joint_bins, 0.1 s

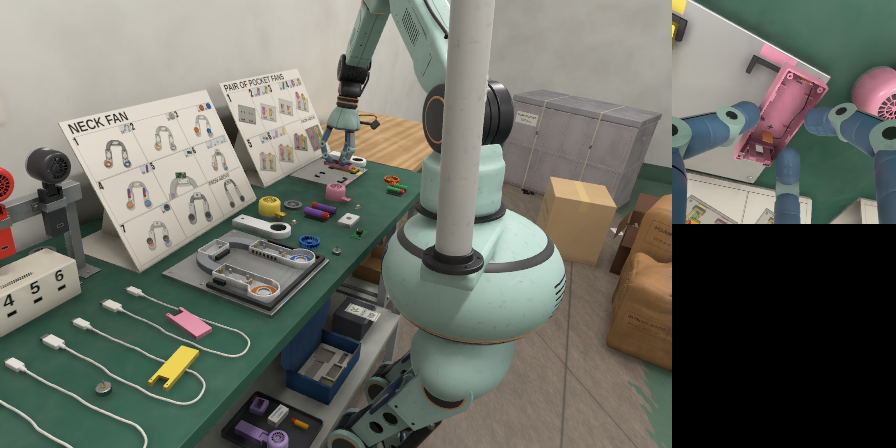R joints 42 42 92 15 48 -146, 393 -330 877, 0 16 -99, -6 99 16, 32, tips 0 -27 146, 19 14 145, -18 14 145. Torso joints 289. Base. Camera -217 847 1315, 41 -80 -44, -87 -49 8

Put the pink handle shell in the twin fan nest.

127 134 121 129 129 129 32 128 128 128 128 128 128 128 128 128 128 128 128 128
